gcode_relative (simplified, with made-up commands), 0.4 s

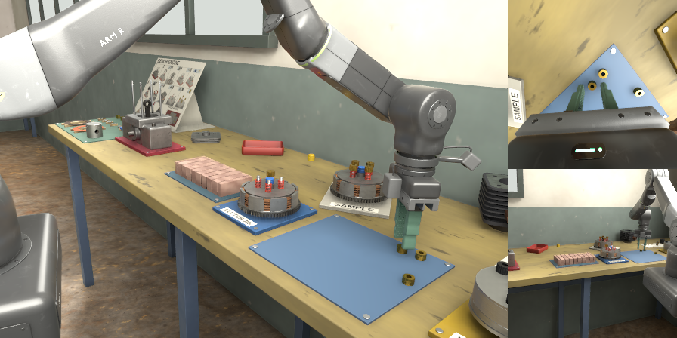R 724 -85 30, 0 0 -100, -40 -92 0, 31. Base. Camera 215 -562 360, 39 87 -31, 91 -41 2

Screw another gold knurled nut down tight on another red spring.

G91 G1 X-0.1 Y1.0 Z-13.6
